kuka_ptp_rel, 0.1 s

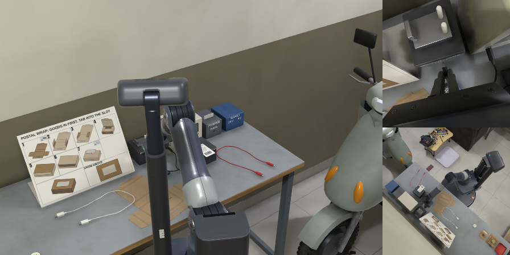R joints -13 52 71 10 34 -20, 658 163 43, 35 18 -92, 44 -90 -1, 11. Torso joints 505. Base. Camera -1000 165 1241, 84 -9 -53, -12 -99 -2

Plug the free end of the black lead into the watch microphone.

PTP_REL {A1 -0.02, A2 0.14, A3 -0.21, A4 -0.03, A5 0.07, A6 0.05}
GRIP(0.2)
